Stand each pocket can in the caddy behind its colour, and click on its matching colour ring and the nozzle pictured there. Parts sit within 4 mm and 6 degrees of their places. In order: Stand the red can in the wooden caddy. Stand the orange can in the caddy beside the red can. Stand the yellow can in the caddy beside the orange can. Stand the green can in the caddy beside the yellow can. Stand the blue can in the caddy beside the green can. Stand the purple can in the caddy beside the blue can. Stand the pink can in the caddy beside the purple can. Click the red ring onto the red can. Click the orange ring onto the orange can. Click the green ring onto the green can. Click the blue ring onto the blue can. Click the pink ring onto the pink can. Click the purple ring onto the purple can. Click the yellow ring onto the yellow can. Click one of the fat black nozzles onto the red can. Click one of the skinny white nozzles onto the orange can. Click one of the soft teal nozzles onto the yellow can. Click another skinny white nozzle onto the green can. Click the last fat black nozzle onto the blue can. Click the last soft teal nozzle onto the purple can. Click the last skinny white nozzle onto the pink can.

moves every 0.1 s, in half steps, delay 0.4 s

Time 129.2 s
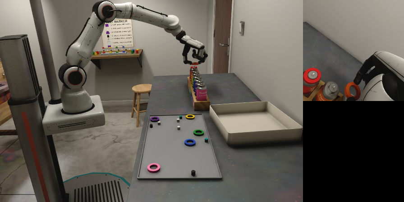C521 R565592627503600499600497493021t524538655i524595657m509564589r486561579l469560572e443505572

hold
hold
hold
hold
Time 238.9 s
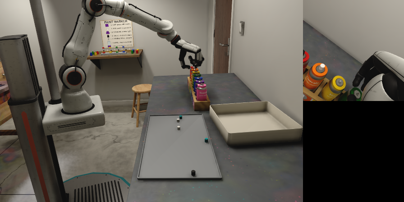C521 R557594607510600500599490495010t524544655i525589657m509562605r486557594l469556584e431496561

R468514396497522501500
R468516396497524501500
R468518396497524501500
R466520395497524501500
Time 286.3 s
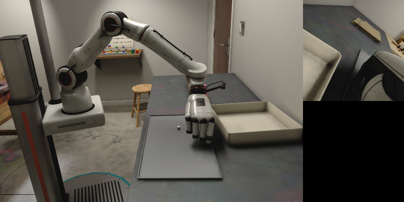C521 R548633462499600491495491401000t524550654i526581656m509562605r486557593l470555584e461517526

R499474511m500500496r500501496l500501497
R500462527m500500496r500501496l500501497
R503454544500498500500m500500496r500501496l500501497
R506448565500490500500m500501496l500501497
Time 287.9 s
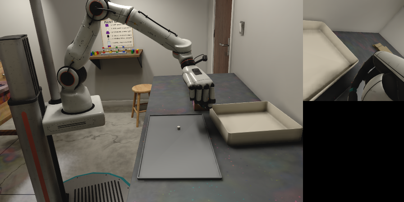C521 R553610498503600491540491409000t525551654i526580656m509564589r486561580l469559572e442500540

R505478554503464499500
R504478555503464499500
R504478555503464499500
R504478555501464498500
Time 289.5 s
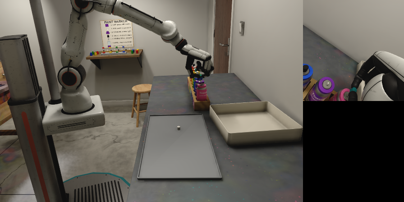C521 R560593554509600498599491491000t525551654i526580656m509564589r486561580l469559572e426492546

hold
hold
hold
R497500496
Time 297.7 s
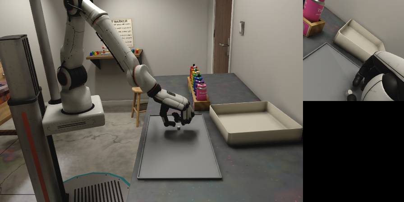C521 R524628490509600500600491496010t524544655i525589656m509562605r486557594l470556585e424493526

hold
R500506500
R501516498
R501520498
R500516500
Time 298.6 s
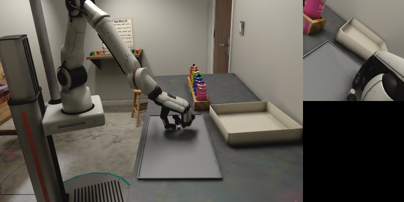C521 R525632490509600500600491496010t524544655i525589656m509562605r486557594l470556585e427494525

R499502502
hold
Rt500503500i500498500
Rt500505500i500495500
R500500500
Ri500495500
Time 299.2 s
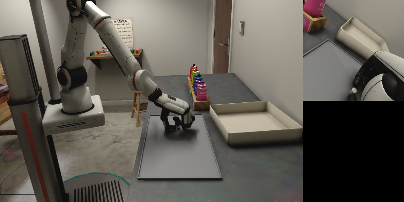C521 R525633490509600500600491496009t524545654i525589656m509562605r486557594l470556585e428495524

Rt500502501i501495500
Ri501495500
Rt500498501i500498500
Rt500500499i500498498m500500499r500500499l500500499
Rt501503498i501495497m500500496r500500496l501500496
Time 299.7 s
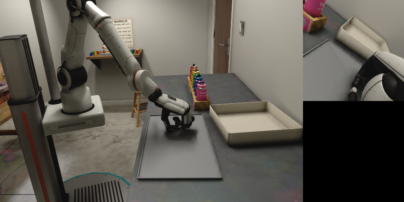C521 R525633490509600500600491496003t524550654i525585657m509562605r486557594l470556585e428495524

Rt501506497i501494496m500500495
R497498501m500500495r500500496l501501496
Rt501507498i501494498m500500496r500500496l501501496
R499496502m500500496r500500496
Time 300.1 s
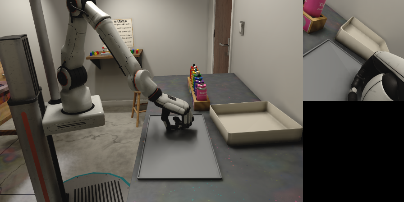C521 R525633490509600500600491496001t524550655i526582657m509562605r486557594l470556585e428495524

R501488503m500500496r500501496l500501497
R502476505m500500496r500501496l500501497
R509462518m500500496r500501496l500501497
R517450533m500500496r499501496l500501497
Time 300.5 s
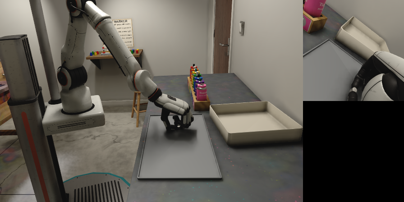C521 R525633490509600500600491496000t525551653i526580655m509562599r486557589l470557580e428495524

R529440551
R539436567m500501497r499502498l500501498
R542438574
R544444574502500501500
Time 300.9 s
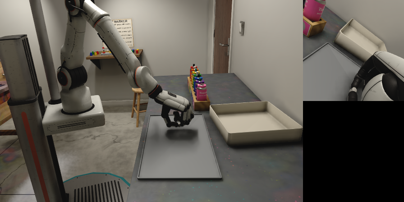C521 R526628492509600500599491496000t525551654i526581657m509562594r486558583l470558575e425494527

R543450572m500501499r500502499
R545452573502502501500
R542454574
R543454576
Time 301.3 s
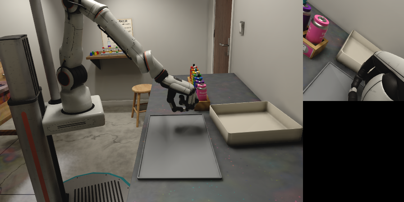C521 R533617503509600499599491496000t525551654i526581657m509563590r486559581l469559573e420491534

R544456579
R549458583501502498500
R550462584
R550470582
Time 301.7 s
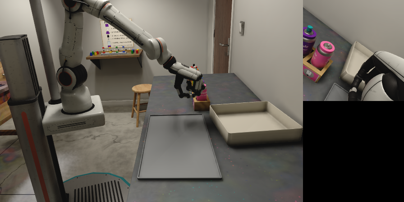C521 R542607519508600499600492495000t525551654i526581657m509564589r486561580l469559572e419490539

R540486568
R526506548
R511516523
R502510505
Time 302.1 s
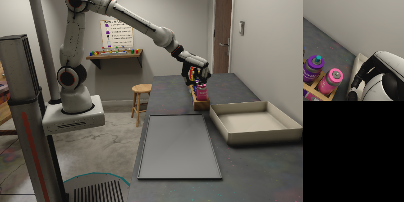C521 R553597536509600499599491494000t525551654i526581657m509564589r486561580l469559572e422491542

R498502499
hold
hold
R498498499
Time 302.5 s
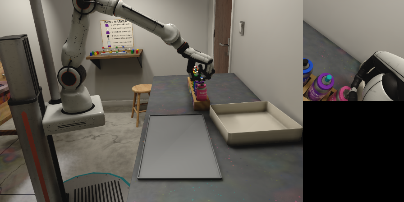C521 R561597549508600499599492494000t525551654i526581657m509564589r486561580l469559572e428493545

hold
hold
R497498496
hold
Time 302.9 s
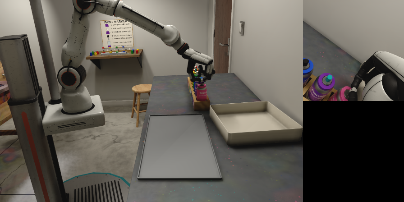C521 R561597550509600500599491494000t525551654i526581657m509564589r486561580l469559572e428493545

hold
R497500501
R496504503
R497506501
R498508499
R498508499
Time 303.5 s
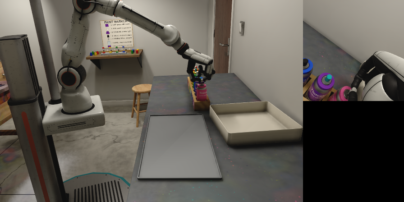C521 R561597549509600500599491494000t525551654i526581657m509564589r486561580l469559572e428493544

R497508501
R497506501
R498504499
R498502499
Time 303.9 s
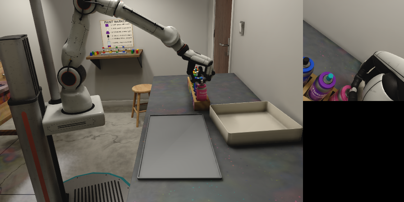C521 R561599549509600500599491494000t525551654i526581657m509564589r486561580l469559572e429493545

R498502499
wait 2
Rt500503499i500497499
R498504499t500500501i500499500
Rt500499500i500501500
R498502499t500498500i500502500
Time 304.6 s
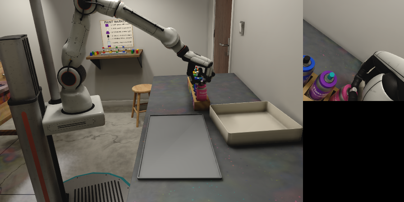C521 R561600550509600500599491494000t525551654i526581657m509564589r486561580l469559572e429493545

R498496499t500498500i500502500
R498488499t500498500i500502500
R498480499t500498500
R496476498t500499500i499502500m500499506r500497504l501498504
R496480500m500499508r500496505l500498504
R496488500m500499508r500498509l501497508
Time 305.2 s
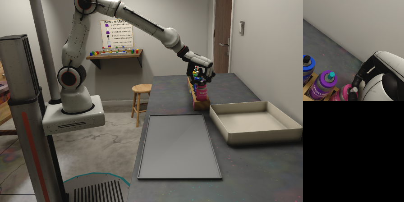C521 R561601550509600500599491494003t524549654i526583657m509564589r486561580l469559572e429493545

R496494500i500501500m500501506r500499505l500499505
Rm500502505r500500503l501500505
R498498499m500500503r500500503l501500502
Rm500500503r500500503l501500502
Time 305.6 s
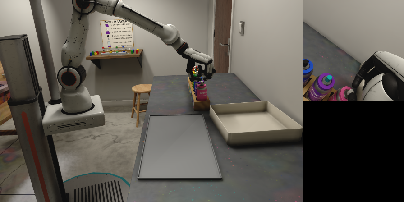C521 R561596549509600500599491494005t524547654i525585657m509563594r486558583l469558575e427493545

Rt500503501i500497500m500498505r500500505l501499503
R498500499t500505501i500495500
Ri501494500
Rt500504500i501494500
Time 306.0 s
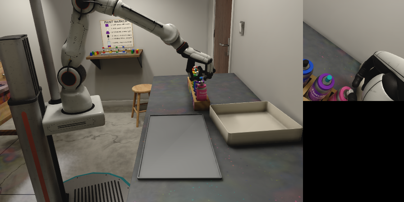C521 R561596550509600500599491494006t524547654i525586657m509563601r486557590l470556582e427492545

Rt500503500i501494500
Rt500503500i500494500
R498500499t500504500
R498504499t500504499i500497499
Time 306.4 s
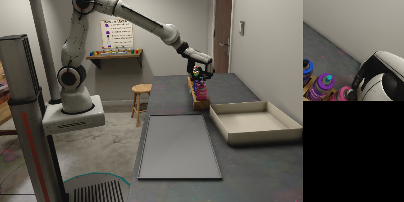C521 R561596550509600500599491494000t524552655i526582657m509561605r486557594l470555584e427492545

R498508499t500501499i500499499
R498516499t501506496i502492496m500500498r500500498l500500499
R496524498t502516491i503483490m500500496r500500496l500500497
R496532498t504525485i505476484m500500495r500500496l501500496
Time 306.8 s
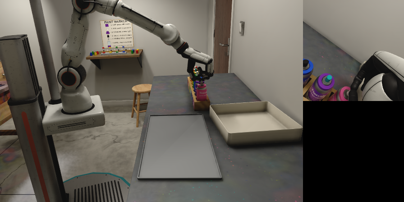C521 R561596550509600500599491494000t524556655i526575657m509561605r486557594l470555585e427492545

R496538498t504526485i504475484m500500495r500500496l501501496
R496542500i504477485m500500495r500500496l501501496
R496544498m500500496r500500496
Rm500500496r500501496l500501497
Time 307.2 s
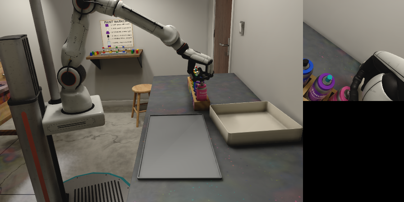C521 R561597549510599500599490494000t525558653i528573654m509562602r486557591l470556582e428493545

Ri505477486m500500496r500501496l500501497
Rm500500496r500501496l500501497
Rt501497503i499502504m499500511r500499509l500498508
R496542498t501494503i498509504m500500508r500499507l500498506
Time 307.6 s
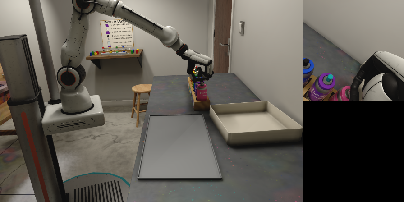C521 R561598550511599500599489494000t524558652i528572653m509562597r486557587l470556578e428493545

R496530498t501489503i498515504
R495514497t501482505i497521504m500500503r500500503l501500503
R495500496t500475505i496528504m499500503
R497488496t498470507i495528506m499500503
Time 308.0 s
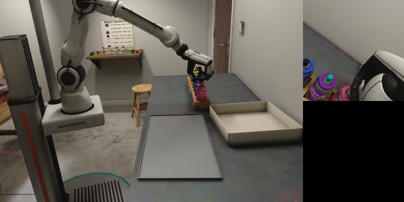C521 R561598550511599500599489494000t524558651i527572653m509561595r486557585l470557577e428493545

R496476498t497463517i496518514m500501502r499500501l500500501
R496462500t497471521i499505517
R485434504t499495515
R466418510499500502500i501500506
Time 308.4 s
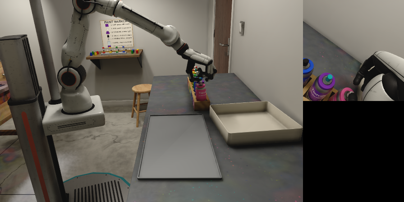C521 R561597550509600500599491494010t525546651i525594656m509561604r486557593l470555584e428493545

R440422518t500509502
R417438525500498504500
R401452530501496507500t500503500
R396464532500496509500t500502499
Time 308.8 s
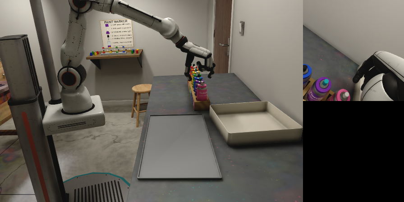C521 R559587550509600500599491494051t521513675i522609674m509562606r486557594l470555585e424491545

R395472534500496509500
R396474532500496509500
R401476530500496509500
R412478526500496509500
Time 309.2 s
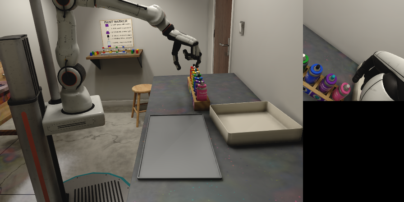C521 R544575555507600500600493495046t521519676i522612676m509562606r486557594l470555585e406488544

R435486520
R458490513
R480496506502498505500
R493500501
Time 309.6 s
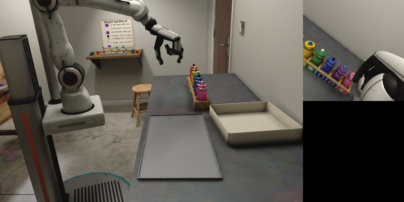C521 R520568562503600500600497498045t521521675i522612676m509562606r486557594l470555585e385488542

hold
hold
hold
hold
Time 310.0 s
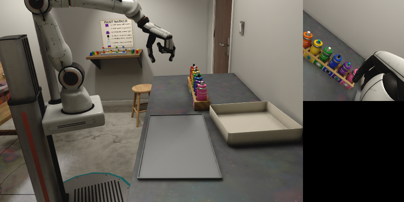C521 R511566565501600500600499499045t521521675i522612676m509562606r486557594l470555585e377490540

hold
hold
R500500500
hold
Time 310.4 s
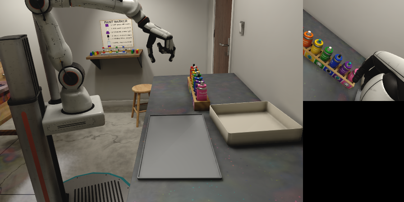C521 R512567565500600500600500499045t521521675i522612676m509562606r486557594l470555585e377490540

hold
hold
hold
R501500498
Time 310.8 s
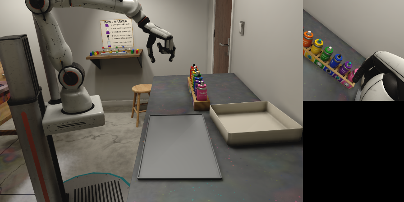C521 R512567565500600500600500499045t521521675i522612676m509562606r486557594l470555585e378490540

hold
hold
hold
hold
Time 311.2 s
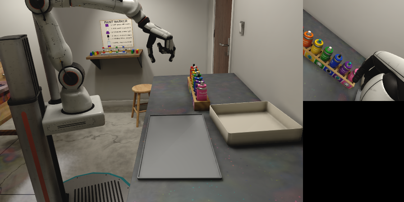C521 R512567565500600500600500499045t521521675i522612676m509562606r486557594l470555585e378490540

done
